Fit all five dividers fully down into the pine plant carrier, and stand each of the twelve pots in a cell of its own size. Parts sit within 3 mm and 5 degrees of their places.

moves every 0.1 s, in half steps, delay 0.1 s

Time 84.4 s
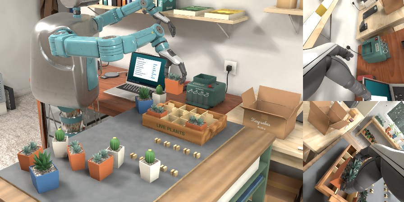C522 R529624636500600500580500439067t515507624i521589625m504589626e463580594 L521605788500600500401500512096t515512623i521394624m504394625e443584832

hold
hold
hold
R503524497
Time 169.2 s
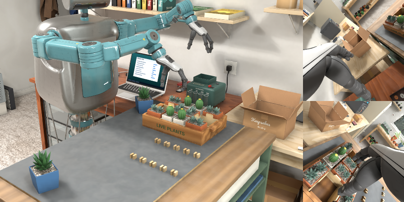C522 R521623622500600499593499463084t515497625i521596626m504597625e442583583 L563605702500600500420500560096t515512623i521394624m504394625e517584778

R411508585501440502500e473506473
R412522585501442502500e479516479
R422536575502448501500e485526486
R435544561503456503500
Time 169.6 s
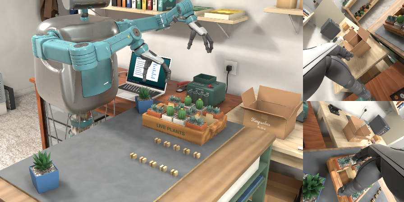C522 R503625640501600499600499504084t515497625i521596626m504597625e437585578 L563605702500600500420500560096t515512623i521394624m504394625e517584778

R455540545503468503500
R471532529501480502500
R486518515
hold
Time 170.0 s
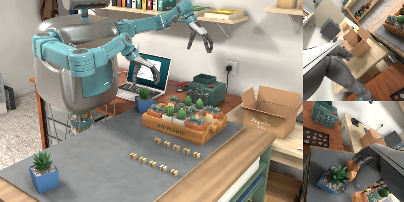C522 R494632648500600499597500524084t515497625i521596626m504597625e437590577 L563605702500600500420500560096t515512623i521394624m504394625e517584778

R500502500
hold
R500504500
R500524500502500499500
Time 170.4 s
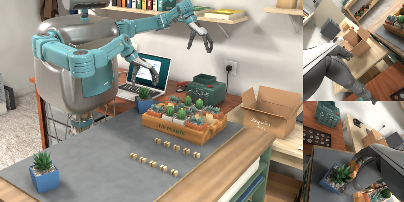C522 R494633649500600499597500524084t515497625i521596626m504597625e437590577 L563605702500600500420500560096t515512623i521394624m504394625e517584778

R501550502
R500566500
R500570500
R500558500
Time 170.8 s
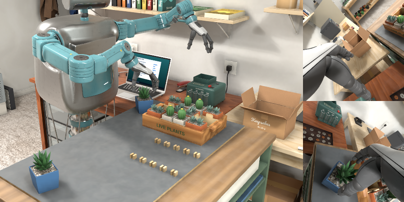C522 R494643649500600500597500524084t515497625i521596626m504597625e435598578 L563605702500600500420500560096t515512623i521394624m504394625e517584778

R501542502e496520501
R500522500
hold
hold
